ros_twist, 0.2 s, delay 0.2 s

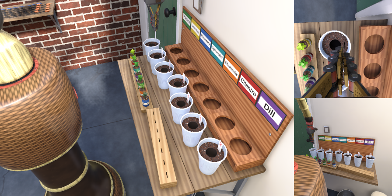R 703 163 206, 1 0 -100, 96 -26 1, 0. Base. Camera 168 -741 722, 32 64 -70, 86 -50 -6

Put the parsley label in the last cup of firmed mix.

twist: {linear: {x: 0.006, y: -0.007, z: -0.023}, angular: {x: 0.00, y: 0.00, z: -0.20}}
gripper: {position: 0.000}
cmd_vel: {linear: {x: 0.000, y: 0.000}, angular: {z: 0.00}}
